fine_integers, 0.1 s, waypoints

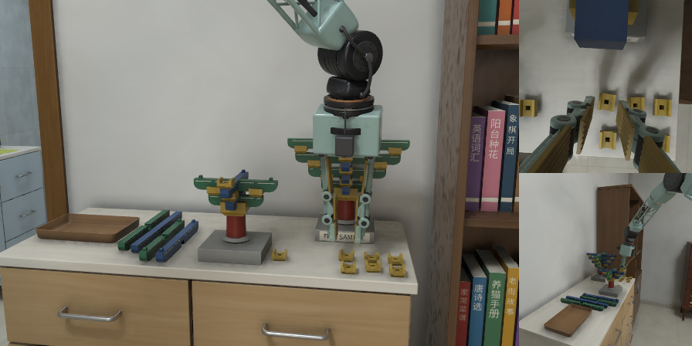R 756 -646 70, 17 0 -99, -7 -100 -1, 35. Camera -260 -678 378, 96 19 -19, 20 -98 -1
75621,-64628,7017,-31214,1107,-2656,3471

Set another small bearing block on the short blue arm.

75629,-64618,6817,-31372,1030,-2619,3470
